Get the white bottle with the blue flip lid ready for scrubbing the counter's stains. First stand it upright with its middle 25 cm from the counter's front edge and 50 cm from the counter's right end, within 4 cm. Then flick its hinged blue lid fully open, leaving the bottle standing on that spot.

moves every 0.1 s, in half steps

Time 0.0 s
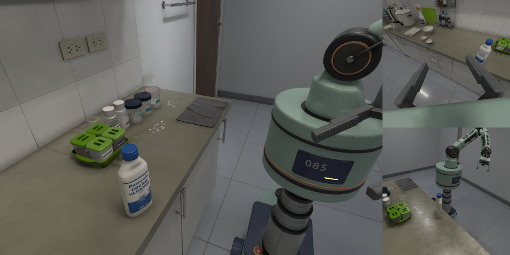C532 R544542302410540483477488597080e672474353

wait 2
R499502502
R495504504502502501500
R489508508503504499500
R486512510504504500500
R481516515505506498500e480498483
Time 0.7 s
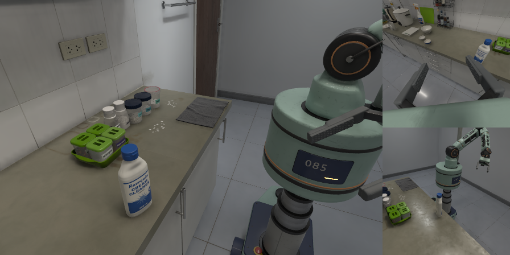C532 R543543303410540485479487597080e670474351

R479520518507508499500e475498478
R475524523509510500500e468494474
R471528525509510500500e466498471
R467530528510510498500e462498469
R465534532510512498500e457498466
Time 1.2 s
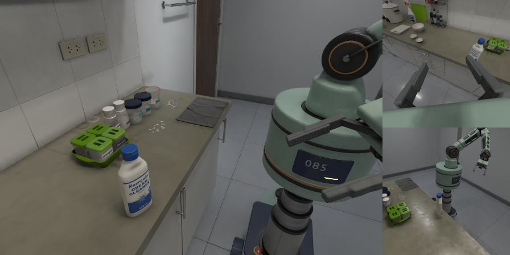C532 R537549307409541494485481597080e664474345

R463536537512512499500e451498463
R462538539512514499500e447498463
R461540540514514498500e442498463
R460542542514514498500e436498462
R458544546513514498500e432498462
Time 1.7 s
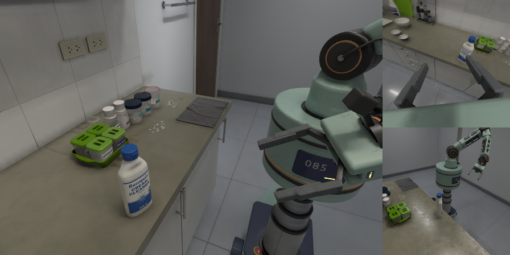C532 R528558316409541508495471596080e653474337

R460544547513514498500e426498464
R461544549513514498500e423498466
R461544549513514498500e416496470
R461546549511514497500e413496473
R461546549511514497500e409496475
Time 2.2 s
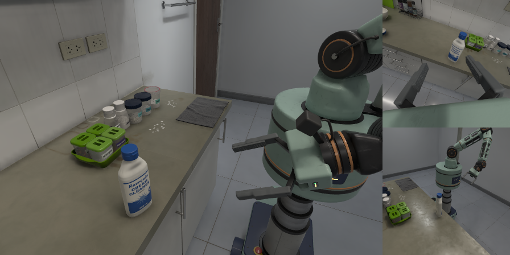C532 R519568326411541521505462593080e636474329

R463544549509512496500e405496482
R466542548509512496500e404494486
R467540546506510497500e403494492
R466540543505510496500e401496496
R468540540502510496500e400496502
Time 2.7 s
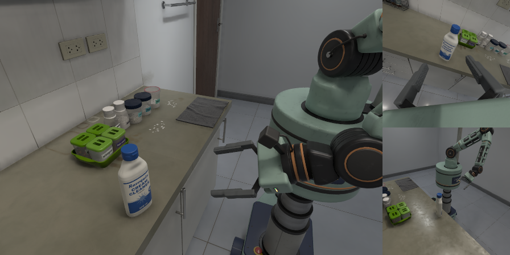C532 R511577336415542532512456589080e615474325

R468536540502510496500e399494508
R468534535499508497500e398494514
R468530531499508497500e399494520
R472526528496506498500e404494524
R471524525494506499500e406494530
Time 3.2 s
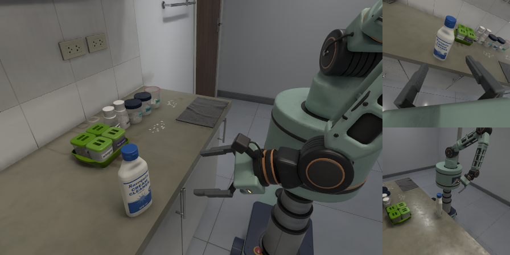C532 R504585343418543537517456588080e592473328

R470520523493506501500e408494533
R469516520490506502500e412494540
R468512517489506503500e414494543
R469508516487504504500e420494546
R468504513487504504500e425494549
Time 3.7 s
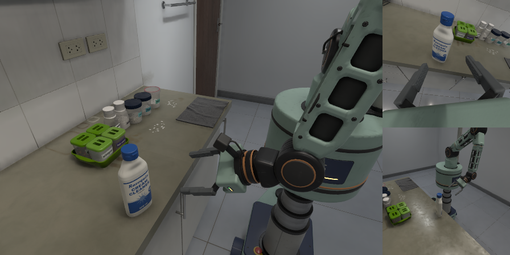C532 R497588348419545538522463590080e573472336

R468500510486504506500e430494552
R466496509486504506500e434494553
R466492509485504508500e440494554
R466488509485506508500e444494555
R468484510485506508500e450494553
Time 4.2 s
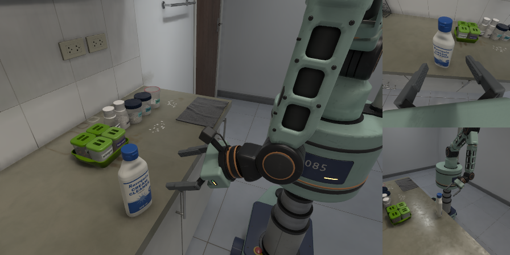C532 R490588350418545536527474593080e558470348

R469482508486504509500e454494553
R469480508486504510500e460494551
R471480508486504510500e463496549
R471478508486504510500e469494547
R473478508488504510500e472494544
